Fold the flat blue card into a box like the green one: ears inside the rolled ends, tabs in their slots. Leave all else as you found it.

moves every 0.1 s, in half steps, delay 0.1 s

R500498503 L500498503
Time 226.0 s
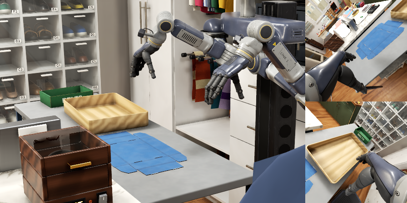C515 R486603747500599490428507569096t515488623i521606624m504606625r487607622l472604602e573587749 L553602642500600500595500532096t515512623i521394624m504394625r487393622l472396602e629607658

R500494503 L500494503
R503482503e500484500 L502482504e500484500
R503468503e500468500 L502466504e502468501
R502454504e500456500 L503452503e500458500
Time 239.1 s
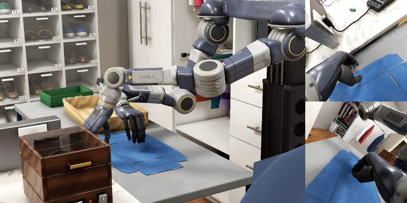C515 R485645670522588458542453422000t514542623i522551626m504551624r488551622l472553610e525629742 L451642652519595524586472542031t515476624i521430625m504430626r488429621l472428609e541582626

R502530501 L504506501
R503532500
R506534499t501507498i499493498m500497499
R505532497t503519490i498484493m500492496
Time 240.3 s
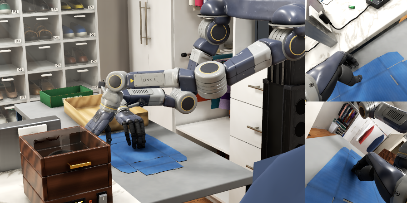C515 R484650670522587457542451423000t514553620i522550626m504552624r488551622l472553610e526629743 L452644652519595524586473542031t515476624i521430625m504430626r488429621l472428609e541584627

Rt505522486i497481491m501490496
Rt503515491i497485494m500492498
Rt502507495i499490496m500494499
Rt500499499i499495498m500497500 L500508497
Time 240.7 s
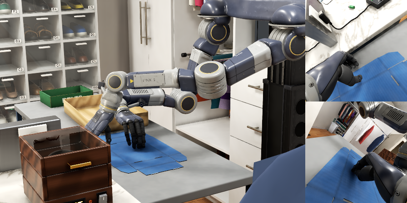C515 R484650670522587457542451423000t514553620i523550626m504552624r488551622l472553610e526629743 L452645652519595524586473542031t515476624i521430625m504430626r488429621l472428609e541584627

R506528499t499492501i499501500m500499501 L501522496498500499500
L506524499
L512512505
Rt501502499i499498499m500497500 L518504507
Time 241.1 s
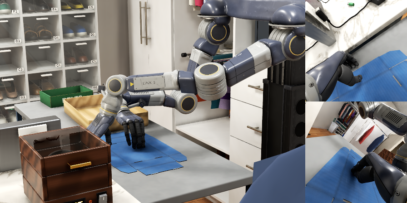C515 R484650670521587456542451423000t513548619i523549625m503552624r488551622l472553610e526629743 L452648651519595523586473543031t515476624i521430625m504431625r488429621l472428609e541585628

Rt503517492i498489495m501493498 L521504509
Rt506530482i497481490m501489496 L519502511
Rt506531482i496481490m501489496 L516502508
Rt506527483i495482490 L515502507
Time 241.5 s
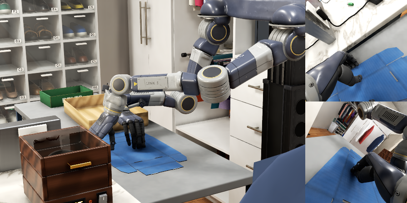C515 R484650670522587457542451423000t514553618i525547625m503551624r488551622l472553610e526629743 L456647653518596523586474543033t515476624i521430625m504427626r488429621l472428609e543586624

Rt507522486i498479489m503489495 L511498506
L506494505m500509498
Rt508521486i498478488 L505488504m500511498
Rt507518488i499481489m503490495 L506482505m500513497
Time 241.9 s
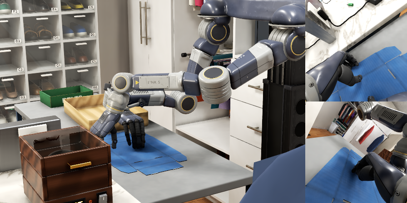C515 R484650670522587457542451423000t512558617i521549625m501551624r488551622l472553610e526629743 L457646653518596522586473543036t515476624i521430625m504421627r488429621l472428609e544587623

Rt505511494i499485492m503492497 L509480505m500515496
Rt503504499i500490494m503494498 L511478506m500517496
Rt502496503i502494496m503496499 L515478510m500518495
Rt501488507i502499498m502498500 L519480511m500519494
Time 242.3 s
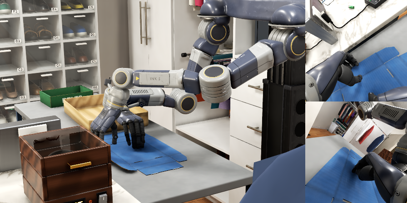C515 R484650670522587456542451423000t513558617i521549624m502552625r488551622l472553610e526629743 L457642654518596523586473543035t515476624i521430625m504422627r488429621l472428609e544585622

Rt498485507i499502499m501499500 L524480515m500519494e507492485
L513484506494500495500m501519494e494484501
Ri500501500 L490490484482500490500m501517495e473470529
Rt497485505 L475506461480498493500m500499501
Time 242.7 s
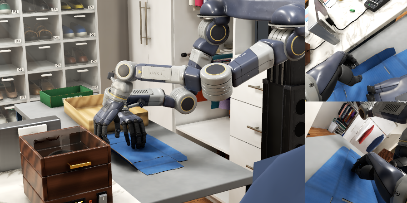C515 R484650670521587456542451423000t515557619i524550623m503554625r488551622l472553610e526629743 L460637655519596520586474543028t515476624i521430625m504438622r488429621l472428609e544583620

Ri501501501 L479534447487498503500m500490504
Rt497485504m500497500 L491544454494500508500m500488504
Rt496485504 L499524476
Ri501501501 L501504496499500502500
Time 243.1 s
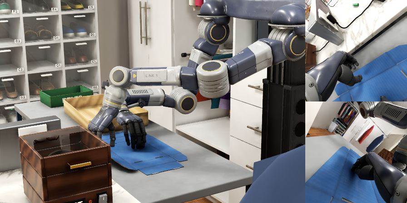C515 R484650670521587456542451423000t515556619i524550623m504553625r488551622l472553610e526629743 L456643645519598510586478546030t515476624i521430625m504433625r488429621l472428609e543583622

Ri502502502
hold
Rt496487504
hold
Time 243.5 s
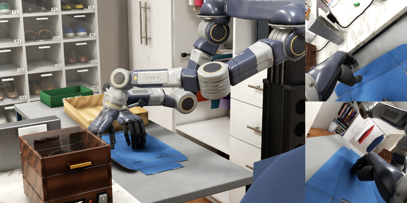C515 R484650670521587456542451423000t514554619i525549624m503552625r488551622l472553610e526629743 L456643645519598509586479546031t515476624i521430625m504430625r488429621l472428609e543583622

Rt495488504
Ri502503502 L502500501
hold
hold
Rt495489503
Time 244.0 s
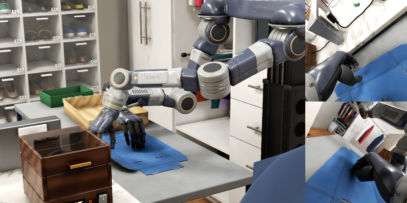C515 R483649670522587457541451423000t514553619i525548624m503552625r488551622l472553610e526629743 L456643645519598509586479546031t515476624i521430625m504430625r488429621l472428609e543583622

Ri502504501 L503504497
L516518484496500507500
Rt494489503i503504501 L532528474494498513500
L539518481494498513500
L538504495495500509500
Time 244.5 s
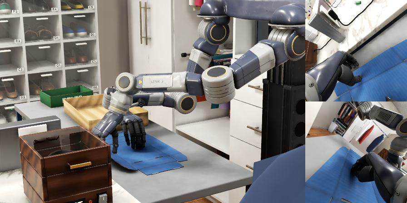C515 R483650670522587456542451423000t514552619i525549624m503552625r488551622l472553610e526629743 L459647642513599507587485547031t515476624i521430625m504430625r488429621l472428609e547586617

L535492508e519498474
Ri502504502 L533482514
L532476518r499501500
L533476520i500502500r499502500
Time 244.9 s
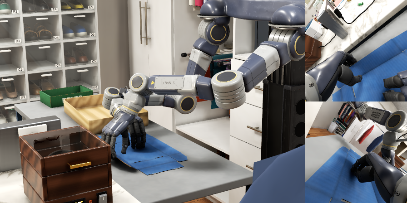C515 R483650670522587457542451423000t514551619i526549624m503552625r488551622l472553610e526629743 L467645642509600505587490547032t515476624i521428625m504430625r488428622l472426609e553587610

L537482521
L539490522i500503500r500504499
L539502522
L536508519i500503499m500503499
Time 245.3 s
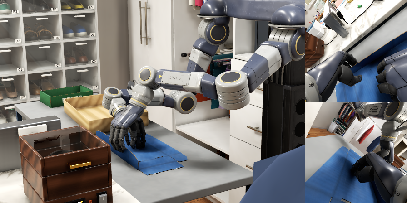C515 R483649670522587457542451423000t514551619i525549624m503552625r488551622l472553610e526629743 L474641646509599505587490548033t515476624i521428626m504428626r487429622l472427609e555587608

L528512516i500503499
L521516512i500504499r500499500e504504498
L512512507m500504499
Lm500505499
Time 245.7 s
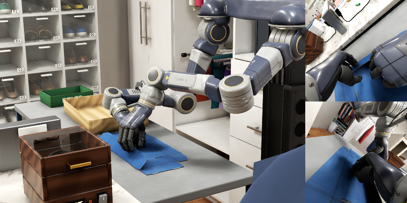C515 R483649670522587457542451423000t514550619i525549624m503552625r488551622l472553610e526629743 L480643650509599505587490548033t515476624i521430625m504427626r487431621l472428609e558589607

L497494500m500506499
Rt495491503 L493478496m500507499
L493454496497500503500
R512524502i502503501 L500442500496500507500i500499500
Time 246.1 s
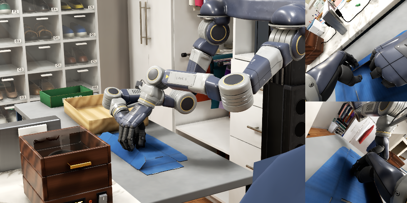C515 R483649670522587457542451423000t514550619i525549624m503552625r488551622l472553610e526629743 L479641649509599505587490548030t515476624i521432625m504430625r487430621l472428609e557588606

R512502502m501498500 L530460514493500515500e510490485
R509478502m501498500 L562488528486500523500m500498500e521506484
R495470493503498500500t499510496i498493497m501494498 L576504540484500526500i500499500m500497500e519518493
R477476486t503526486i494483492m501491495 L574508549485500527500e508524506
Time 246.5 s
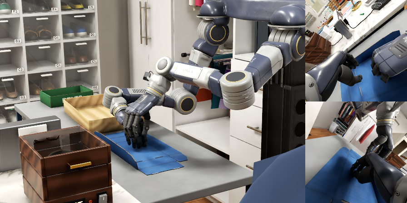C515 R484648670522588459542453422000t512545621i527551625m504552625r488551622l472553610e526630743 L485633652498600498588503548029t515476624i521431625m504433625r487430621l472428609e559587604

R467492483t505533479i495482490m501488493 L565514557487500525500e492526522
R467506483t505531481i499483491 L557520563487500525500m500499501e479528537
R482520490t509530481i503484491 L553524565485500524500e472532549
R497530497t510530481 L547528565485500524500e467534561
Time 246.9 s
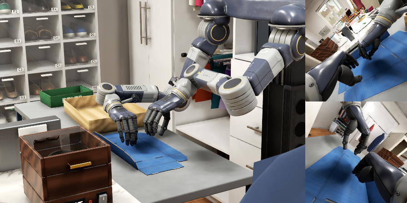C515 R478646667523588459542453422000t509550619i518545622m502554626r488551622l472553610e519625740 L499636664478597488585526546031t515476624i521430625m504430625r487430621l472428609e558592608

R502532501i502484491 L532536565485500527500e467536571
R503528503t508524486i502488494m503487493 L514542561487500525500e473536574
R504528501t506516491i503492497m503490495 L503530537491500514500
R504528501503500500500t505509495i504496499m503492496 L499512510497500503500
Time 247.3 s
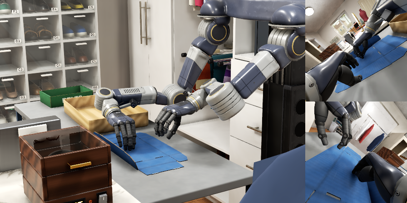C515 R477649666522588458542452423000t510551619i519545623m501555626r488551622l472553610e518625740 L505643678459588477578547542031t515476624i521430625m504430626r487430621l472428609e551600623

Rt503500500i502499501m502494498 L497502497
Rt499491503i498504502m501496499
Rm501497499 L500500500
R510528498 L500512500
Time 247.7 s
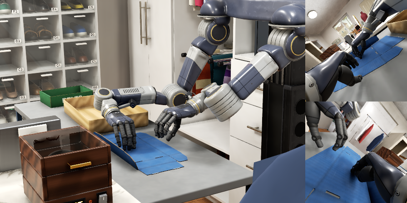C515 R476649667522588457542452423000t513551619i524547624m503554626r488551622l472553610e518625740 L505644679458587476577548542031t515476624i521430625m504430626r487430621l472428609e550601625

L498522496
Rt500495502i501503501 L494516492
L488506490
L480504486
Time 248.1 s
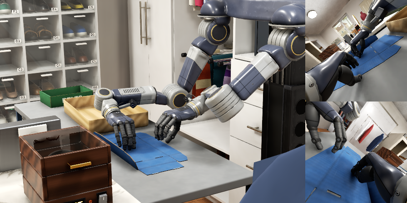C515 R476649667522588457542452423000t512548620i523547625m504554626r488551622l472553610e518625740 L505647679457587477577549542029t515474624i521430625m504430626r487430621l472428609e551602625

Rt499495501 L480502486t500503500
L483502486t500503500
L483504486
L486500488t501497500e495490496
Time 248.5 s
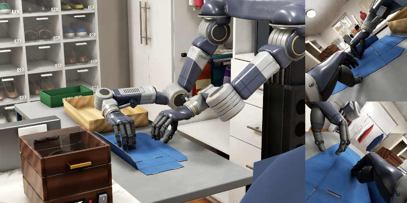C515 R476649667522588457542452423000t512548620i523547625m504554626r488551622l472553610e518625740 L502646677458588477577548542035t515480624i521430625m504430626r487430621l472428609e551601624

L491496490t501494500e494490498
L494490492t501492500e497492497
Ri502504501 L495486493t501489500e497492497
L494480492t500487499
